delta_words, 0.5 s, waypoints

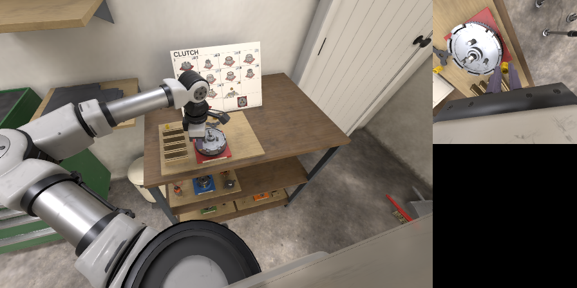R -57 467 388, 0 100 0, 2 0 -100, 16. Camera 582, 0 77 64, 100 0 0

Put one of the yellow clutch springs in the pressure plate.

R right 61 up 13 away 54 cw 6 close 16
